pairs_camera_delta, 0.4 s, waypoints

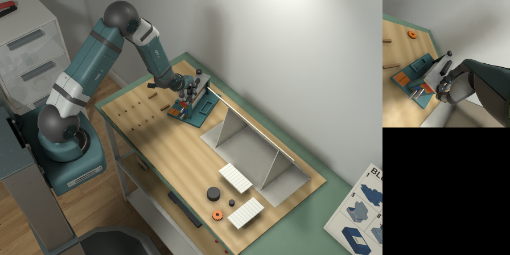R -7 -118 1780, 23 67 71, 46 -71 53, 18, tips 15 25 125, 22 60 128, 4 56 125. Base. Camera 1467, -2 -62 -78

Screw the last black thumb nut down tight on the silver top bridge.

position x=-3 y=+5 z=+2 rotation rx=-0.6 ry=-0.4 rz=+0.4 grip=-17 thumb thumb_x=+4 thumb_y=+37 thumb_z=-15 index index_x=-2 index_y=-26 index_z=-13 middle middle_x=+0 middle_y=-12 middle_z=-6 | base forward=+0 left=+0 turn_left=+0.0
